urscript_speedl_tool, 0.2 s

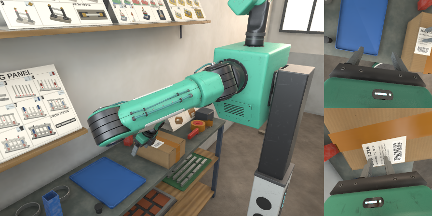R -72 693 1183, -1 100 -1, 80 0 -59, 32. L -103 625 967, -36 90 25, 59 0 81, 80. Base. Camera 1619, 0 39 92, 100 -1 0

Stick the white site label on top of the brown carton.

speedl(in_tool([-0.010, 0.001, 0.048, 0.00, 0.00, 0.00]), a=5) # right
rq_move(180) # right
speedl(in_tool([-0.001, -0.003, -0.001, -0.01, 0.00, 0.00]), a=5) # left
rq_move(70) # left
set_base([0.000, 0.000, 0.00])
